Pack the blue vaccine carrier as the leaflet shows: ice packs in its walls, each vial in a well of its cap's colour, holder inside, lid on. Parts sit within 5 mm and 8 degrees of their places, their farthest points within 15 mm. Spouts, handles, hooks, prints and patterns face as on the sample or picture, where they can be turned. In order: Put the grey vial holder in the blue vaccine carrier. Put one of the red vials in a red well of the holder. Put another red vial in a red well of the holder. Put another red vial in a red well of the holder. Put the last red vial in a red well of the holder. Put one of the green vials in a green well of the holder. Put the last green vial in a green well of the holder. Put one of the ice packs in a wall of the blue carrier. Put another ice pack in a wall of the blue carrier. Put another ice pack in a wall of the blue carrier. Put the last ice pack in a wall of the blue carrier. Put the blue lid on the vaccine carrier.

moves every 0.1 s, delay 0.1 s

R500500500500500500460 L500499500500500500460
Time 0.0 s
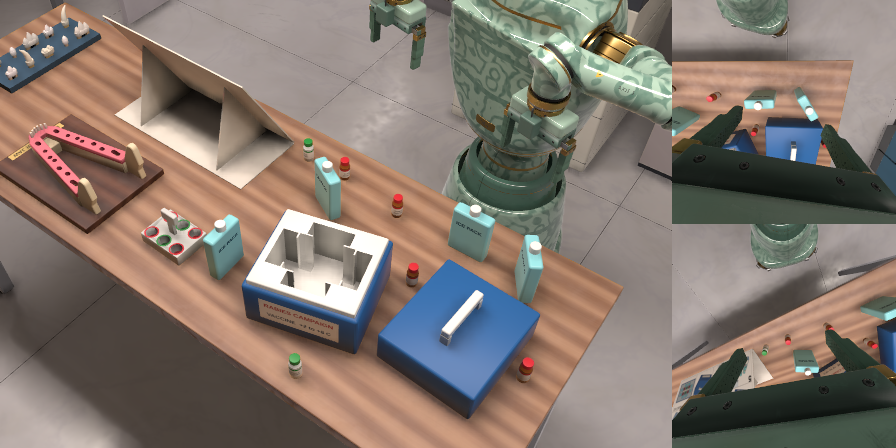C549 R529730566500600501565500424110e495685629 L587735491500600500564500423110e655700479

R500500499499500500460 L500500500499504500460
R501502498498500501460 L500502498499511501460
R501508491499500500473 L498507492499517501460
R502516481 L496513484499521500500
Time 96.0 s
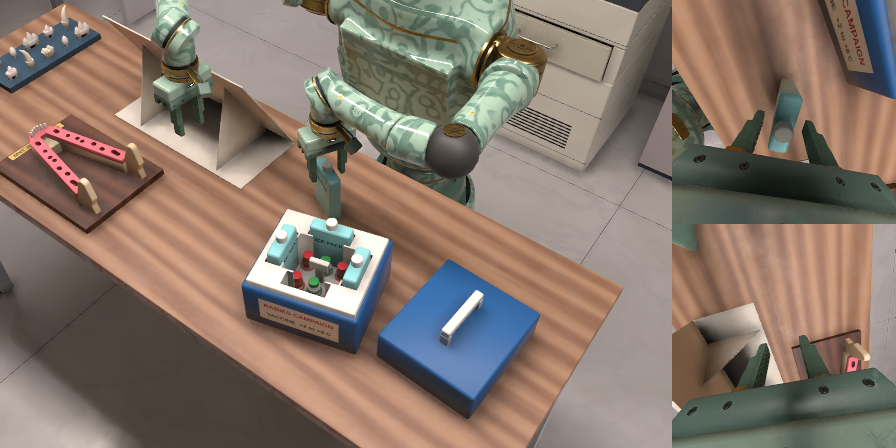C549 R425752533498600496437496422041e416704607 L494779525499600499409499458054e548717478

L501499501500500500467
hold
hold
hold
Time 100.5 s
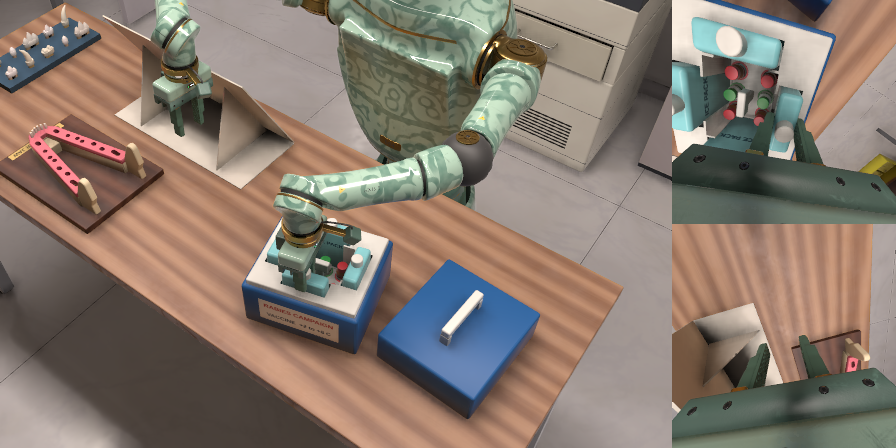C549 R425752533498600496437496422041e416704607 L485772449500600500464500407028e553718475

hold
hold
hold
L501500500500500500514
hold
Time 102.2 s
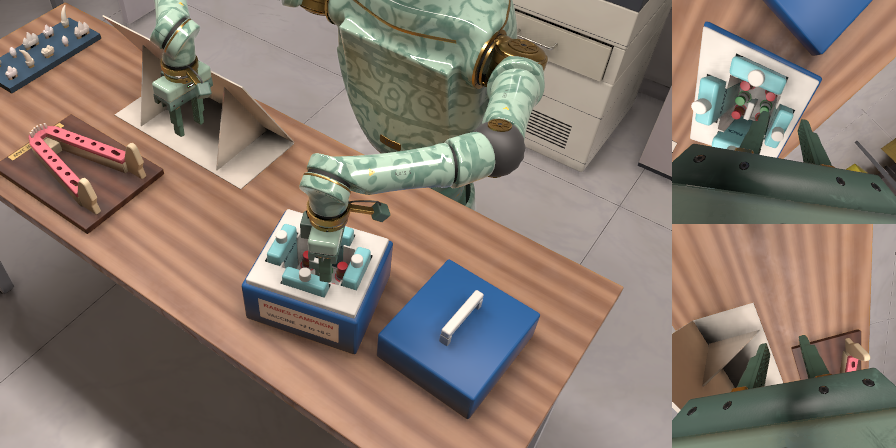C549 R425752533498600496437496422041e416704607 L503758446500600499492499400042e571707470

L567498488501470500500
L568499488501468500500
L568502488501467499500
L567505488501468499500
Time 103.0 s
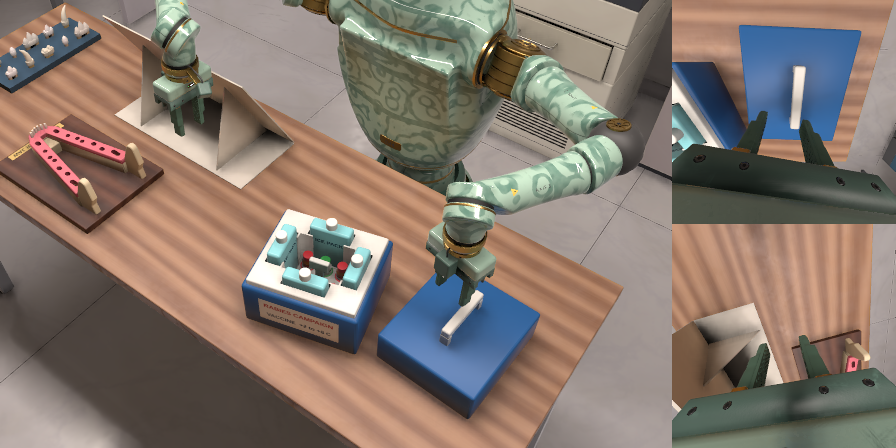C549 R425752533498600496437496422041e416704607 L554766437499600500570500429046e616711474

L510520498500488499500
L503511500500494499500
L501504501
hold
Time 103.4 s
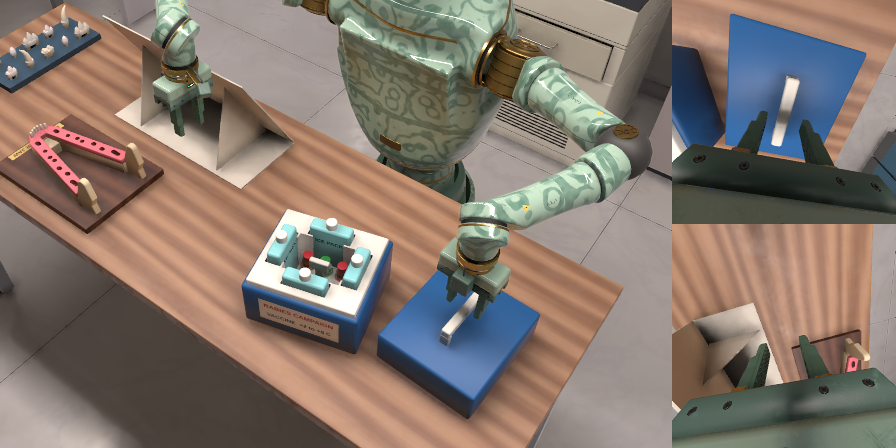C549 R425752533498600496437496422041e416704607 L556772436500600500578500438046e618713474

L500500500
hold
hold
hold
L500501501
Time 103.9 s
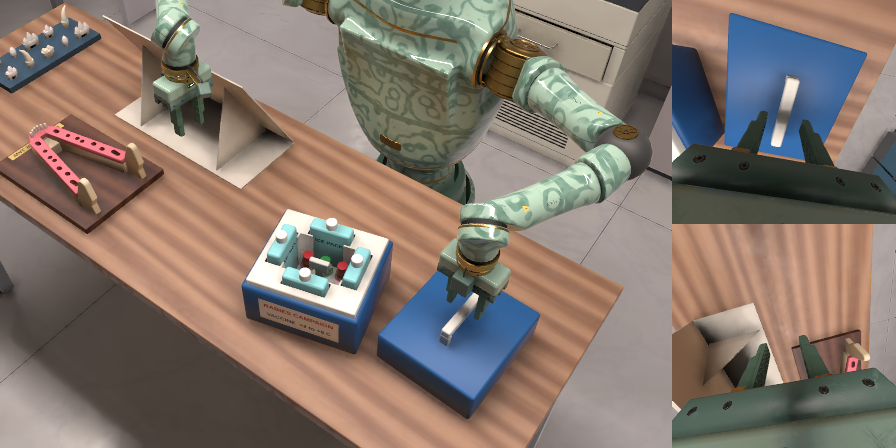C549 R425752533498600496437496422041e416704607 L556772436500600500578500437046e618713474

L500505500499501500500
L499515500
L499524499
L499525499
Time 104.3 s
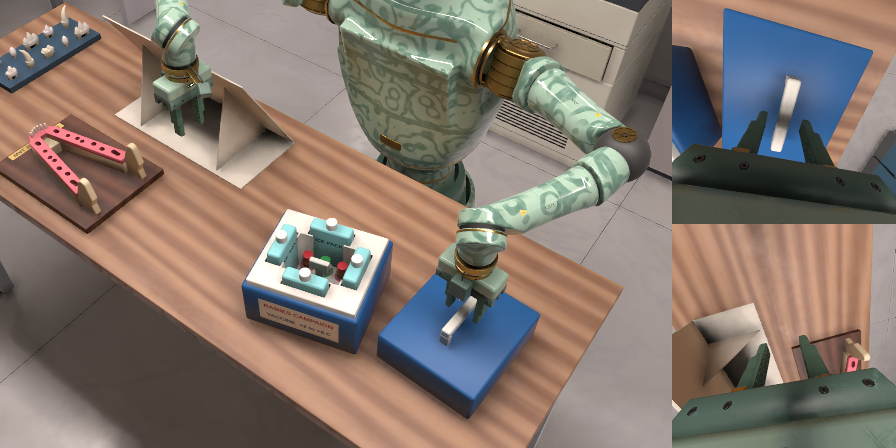C549 R425752533498600496437496422041e416704607 L556778436500600500577499437046e617716473

L500521500
L500513501
L500506501
L500502500
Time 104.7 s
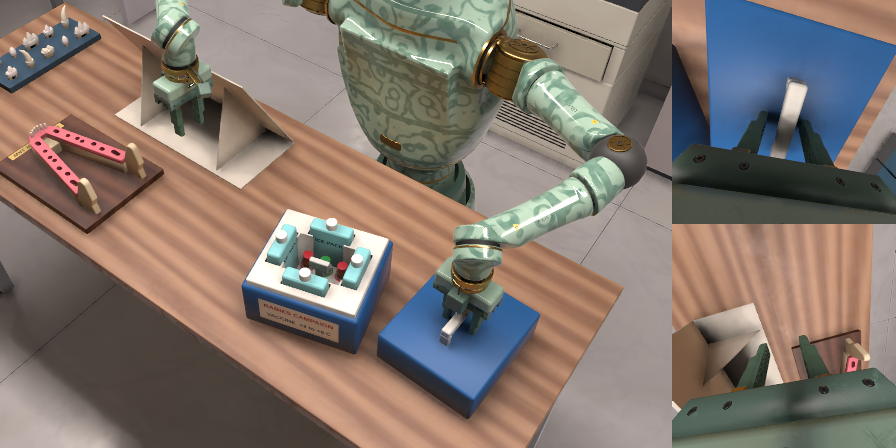C549 R425752533498600496437496422041e416704607 L556784436500600499577499437046e617718473

Le499496500
hold
L500498501500500500465
hold
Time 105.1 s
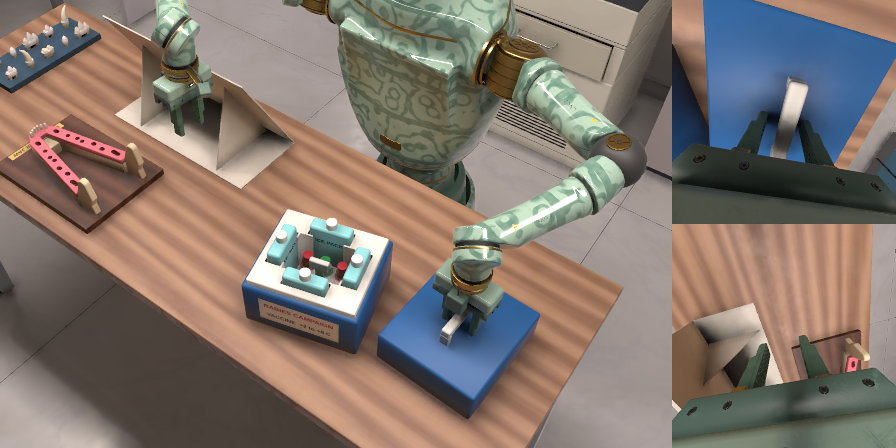C549 R425752533498600496437496422041e416704607 L556784436500600499577499437041e616717473

hold
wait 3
L501498500
L501495500
L500485500500502500500
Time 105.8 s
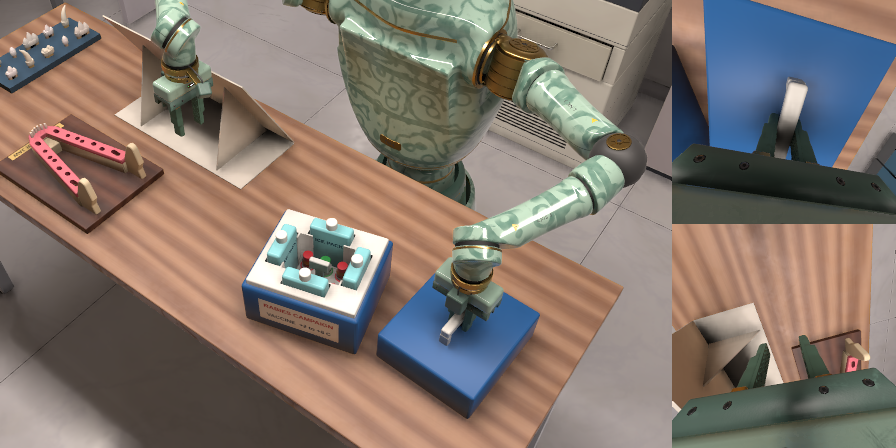C549 R425752533498600496437496422041e416704607 L556784436500600500577499437018e617717473

L500473501500505500500
L500456501500509500500
L500443501500512499500
L498435501499515499500
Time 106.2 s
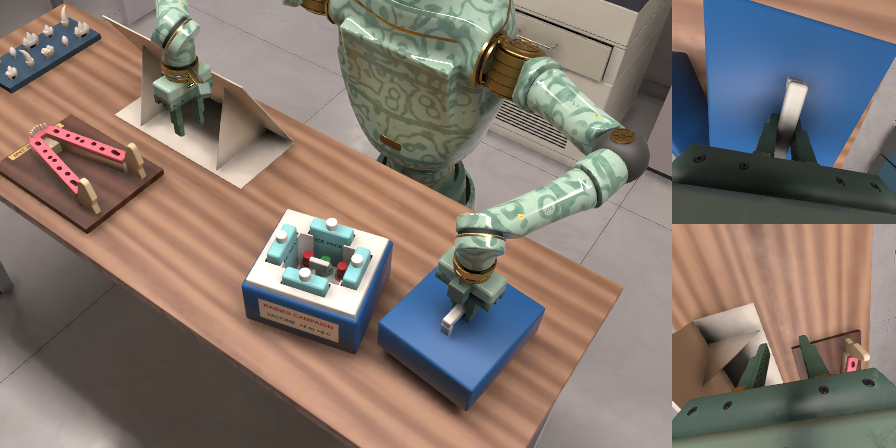C549 R425752533498600497437496422041e416704607 L556771436501600500571500430018e617712474

L495434501496518500500
L488437503492520501500
L480442506489521501500
L471457512491521501500
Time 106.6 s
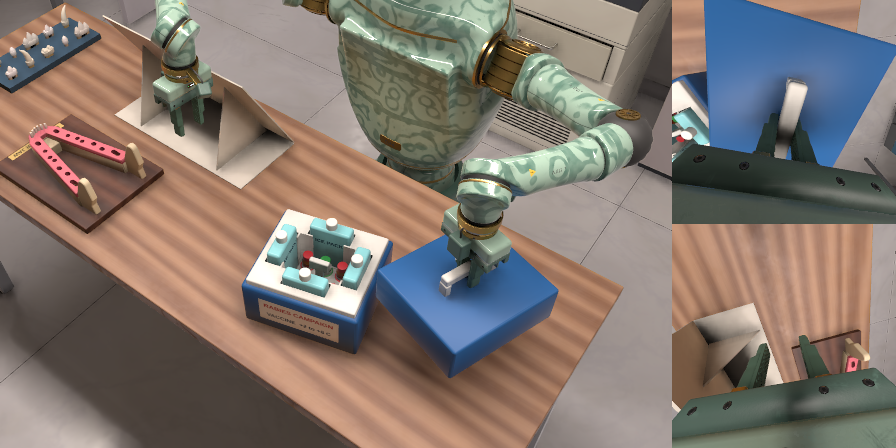C549 R425752533498600497437496422041e416704607 L552745437500600492550493414018e614703475

L463473517495522500500
L454487521499523499500e468485496
L446495525501522499500
L442498527502522499500
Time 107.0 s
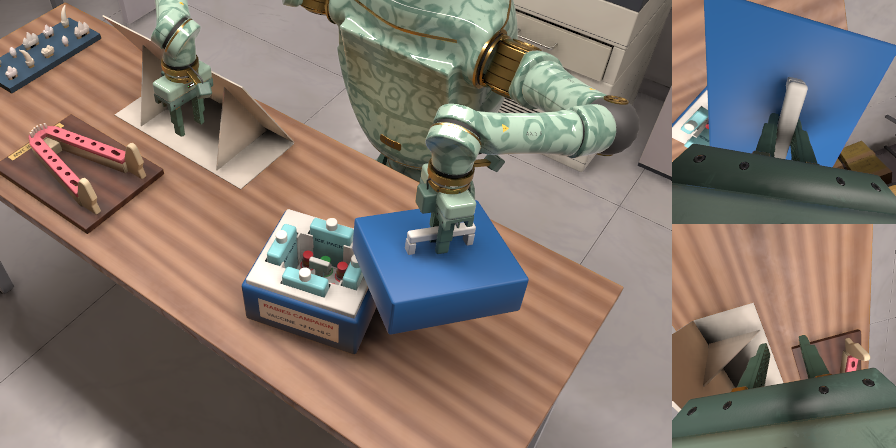C549 R425752533498600497437496422041e416704607 L535735444497599487519488403018e601696474

L441499528502521499500
L442500528502520499500
L442502528503519499500
L445505527504518499500
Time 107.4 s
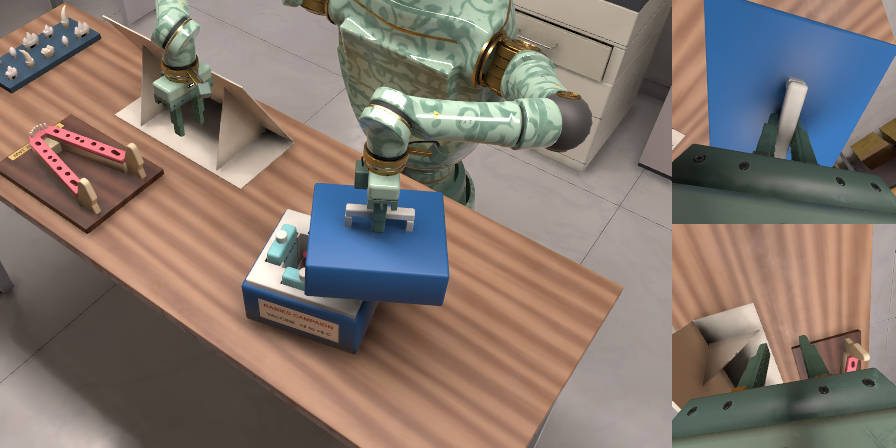C549 R425752533498600497437496422041e416704607 L510735455496600492488491401018e579695473

L450509525504516498500
L465512518503512498500
L481513511503509497500
L494509504502505498500
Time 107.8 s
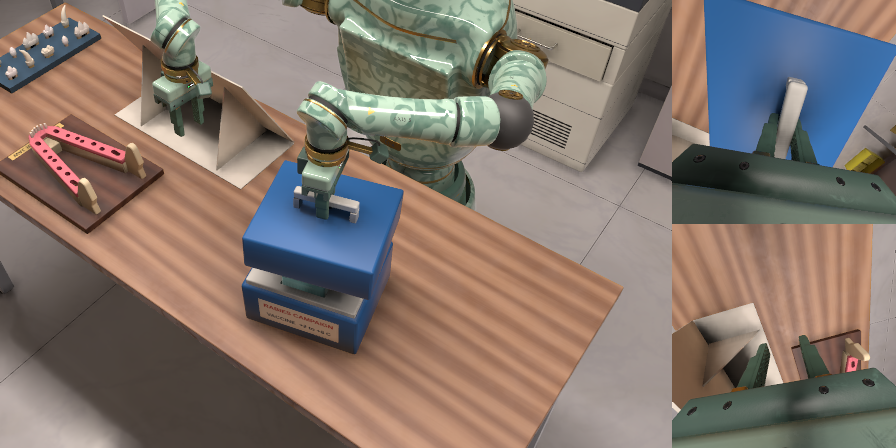C549 R425752533498600496437496422041e416704607 L492740464498600498467497406018e563698475

L499504501
hold
hold
hold
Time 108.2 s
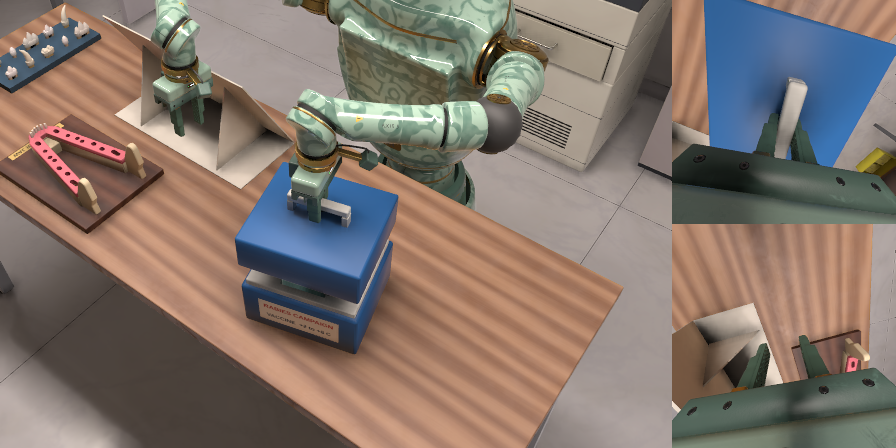C549 R425752533498600496437496422041e416704607 L491742464500600499464499407018e562699475

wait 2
L501500501500500499500
L500504501
L499514501500500499500
L499523502
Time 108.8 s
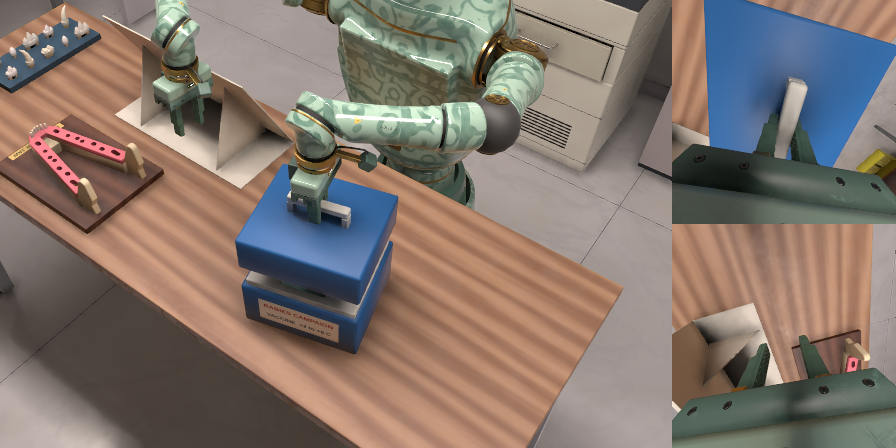C549 R425752533498600496437496422041e416704607 L491745464501600499464500407018e561700475

L500524502
L501519501
L501513501
L501510501
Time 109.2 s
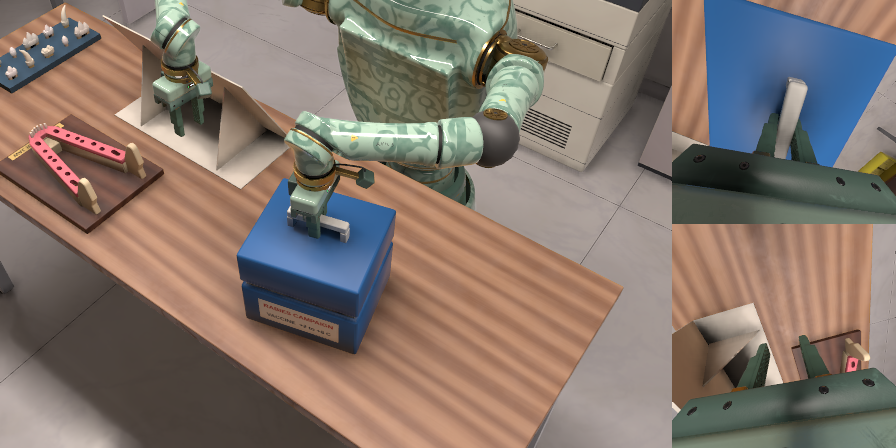C549 R425752533498600496437496422041e416704607 L491755464501600499464500407018e562706473

L500509501
L500510501
L501511501
L501513501
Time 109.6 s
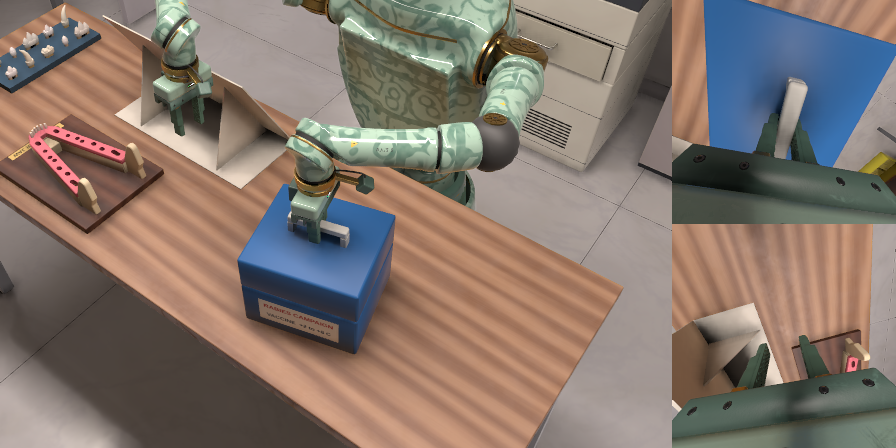C549 R425752533498600496437496422041e416704607 L491757465501600499464499407018e562707473

L501514501
L501514501500500499500
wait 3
L501510501
L501506501
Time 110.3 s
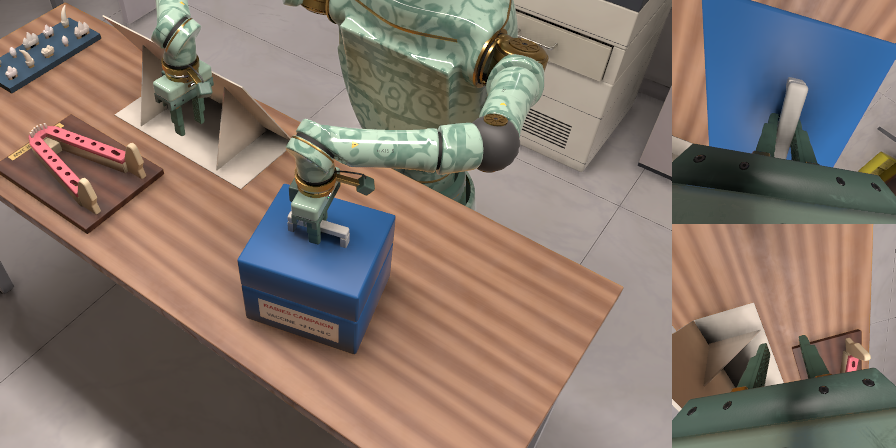C549 R425752533498600496437496422041e416704607 L491757465500600499464499407018e562708473

L501503501
L501500501
L501498501
L501496501
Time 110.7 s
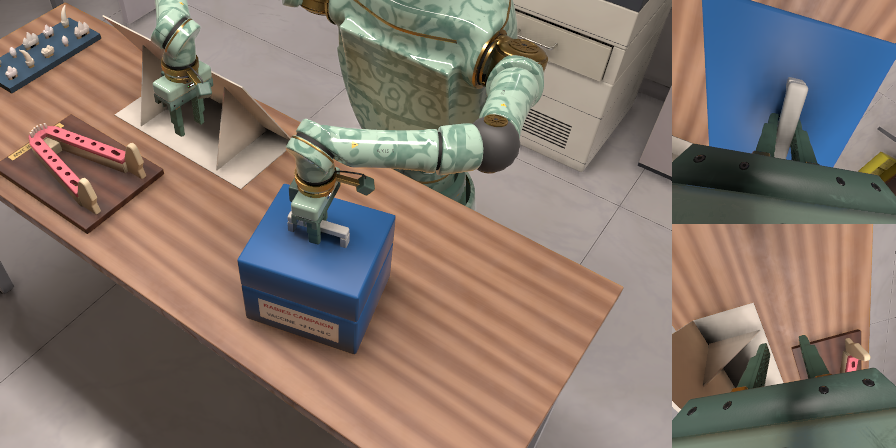C549 R425752533498600496437496422041e416704607 L491757465500600499464499407018e562707473

hold
hold
hold
L501497501500500499522
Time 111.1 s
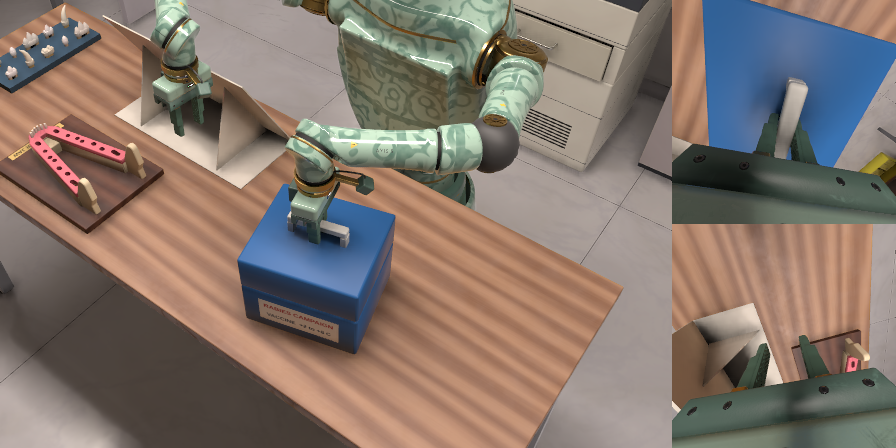C549 R425752533498600496437496422041e416704607 L491757465501600499464499407018e562707473

hold
L501499501
L500501500500500500500
L500500500
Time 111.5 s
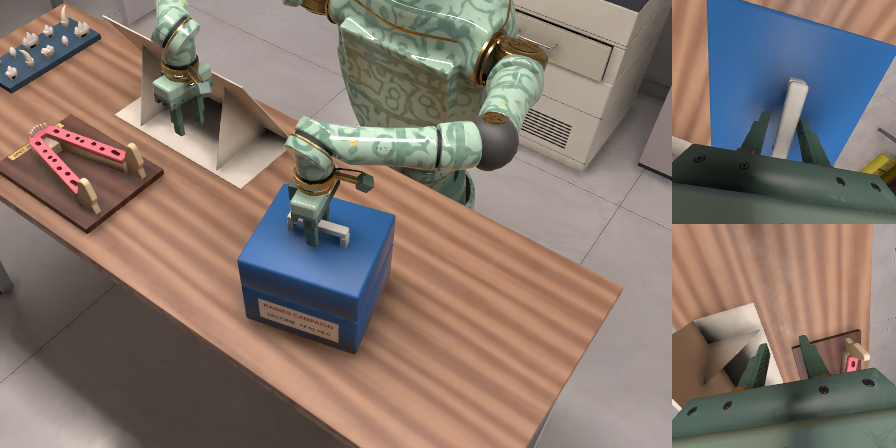C549 R425752533498600496437496422041e416704607 L491756465502600499464500407040e561707473

L501497500500500501500
L500487500498500503500
L499475499495500505500
L501464502494500507500
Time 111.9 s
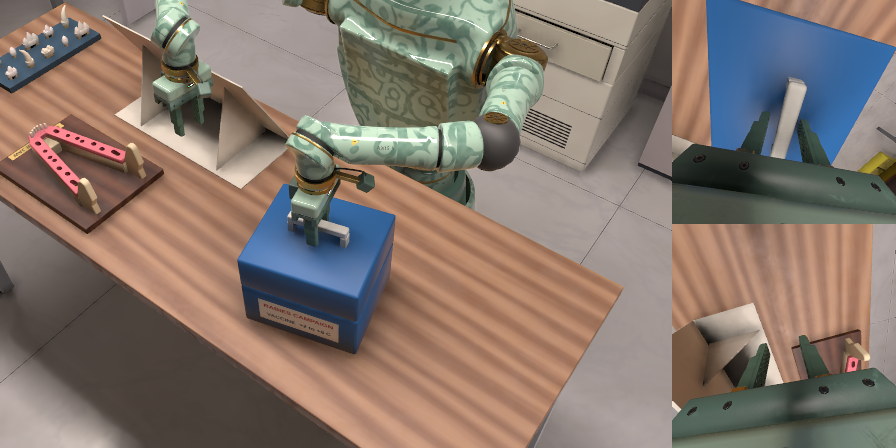C549 R425752533498600496437496422041e416704607 L490753464499600497464497407040e563704473

L506456505493500509500
L517460513493500509540
L530472525495500506500
L535484529498500504500
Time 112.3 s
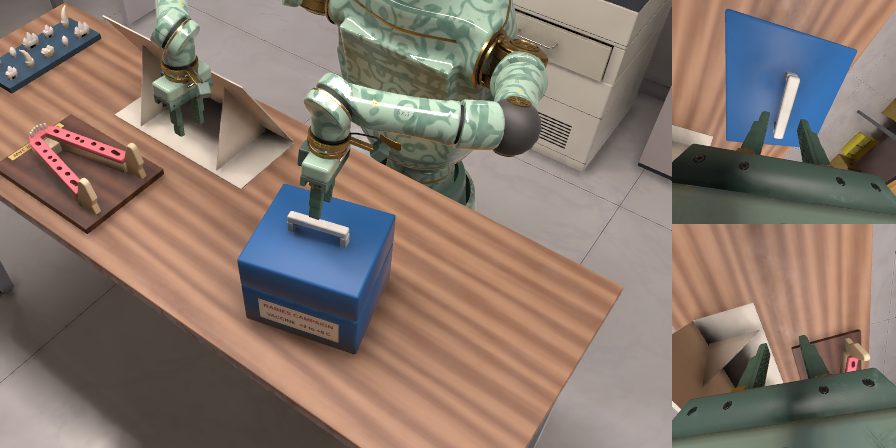C549 R425752533498600496437496422041e416704607 L495737468487598487465483408057e575696473

L531491525
L522496518
L512499511501500500500
hold
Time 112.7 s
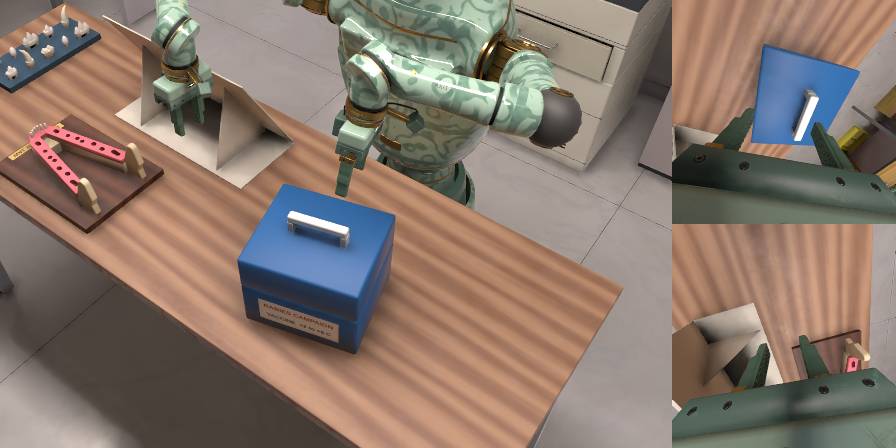C549 R425752533498600496437496422041e416704607 L506733478484598486466481408080e585694473

hold
hold
hold
hold
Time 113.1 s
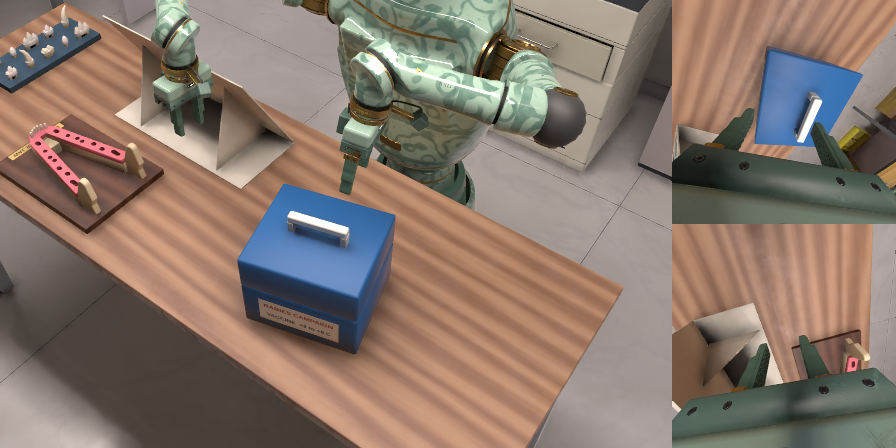C549 R425752533498600496437496422041e416704607 L507734478483598486466481408080e585694473

hold
hold
hold
hold
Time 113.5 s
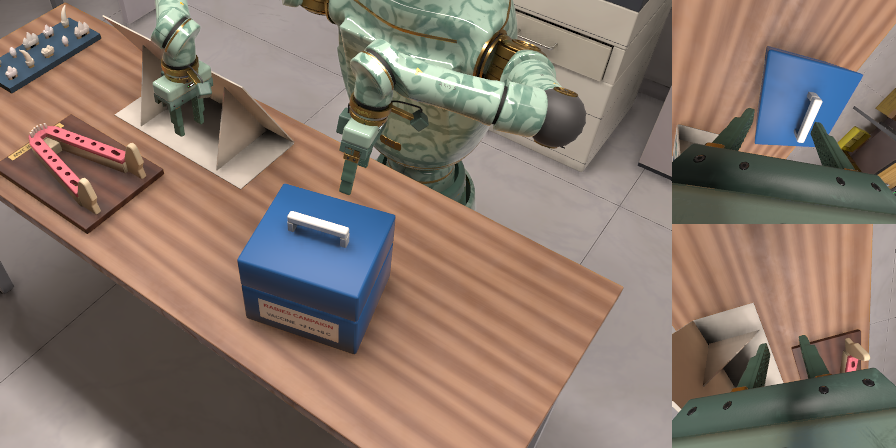C549 R425752533498600496437496422041e416704607 L507734478484598486466481408080e585694473

hold
hold
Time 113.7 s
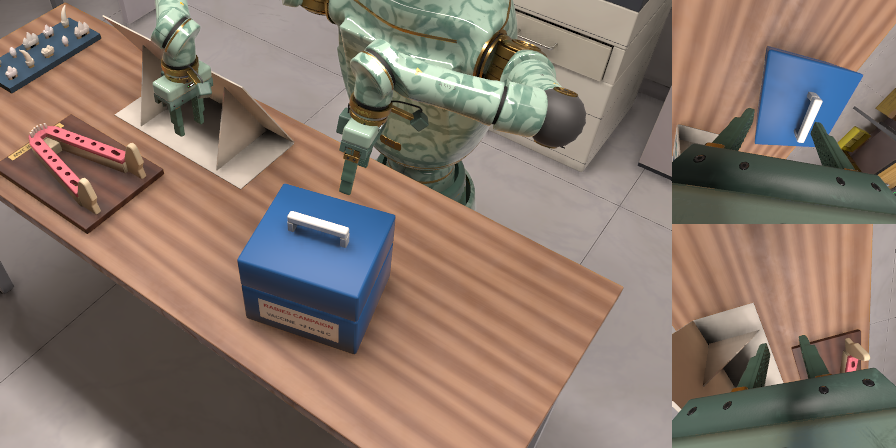C549 R425752533498600496437496422041e416704607 L507734478484598486466481408080e585694473

hold
L501499501
done
